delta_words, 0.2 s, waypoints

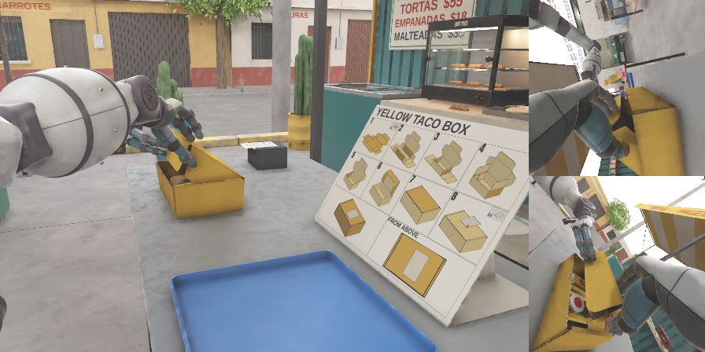R -172 208 944, 43 78 46, -8 -47 88, 69, tips 21 13 154, 29 103 155, 6 101 155. L -270 251 1124, 93 31 -20, 15 19 97, 73, tips 21 -12 154, 30 -105 154, 6 -106 155. Base. Camera 374, 0 28 96, 100 0 0

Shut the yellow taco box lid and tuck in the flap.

R left 3 down 3 near 4 tipnear 3 ccw 1 tipleft 2 open 3t501500500i501502500m500504500 L left 1 down 6 away 1 tipaway 1 tipright 2 close 2t500500500i500500500m500504500 B500500500
